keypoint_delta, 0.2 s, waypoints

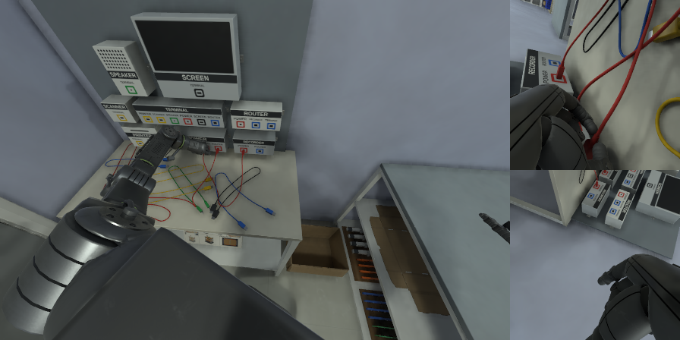R 536 345 131, 52 42 74, -82 0 57, 61, tips 13 -11 103, 13 89 104, 5 37 63, -9 34 56, -18 33 50. L -251 592 604, 4 87 49, -100 0 10, 5, tips 15 -27 91, 15 -51 92, 6 -37 62, -8 -34 55, -18 -32 50. Base. Head 30 50. Camera 1498, 0 76 65, 100 0 0

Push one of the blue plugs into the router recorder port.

R500500500497500503504500498t500500500i501500500m500499500r500500500l500500500 L501501498503500500493500501t500498500i501506500m500500500r500500500l500500500 B500500500
